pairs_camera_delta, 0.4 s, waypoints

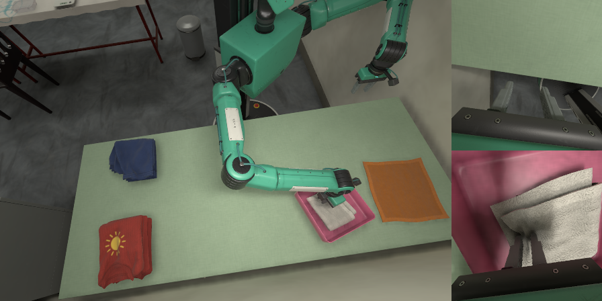R 426 213 887, 11 50 86, 41 77 -50, 15. L 626 -283 939, 6 40 91, -99 14 1, 49. Base. Camera 947, -6 -40 -91

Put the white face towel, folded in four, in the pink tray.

R: position x=-2 y=-2 z=-3 rotation rx=+3.4 ry=-1.3 rz=+0.7 grip=+12 | L: position x=+0 y=+0 z=+0 | base forward=+0 left=+0 turn_left=+0.0
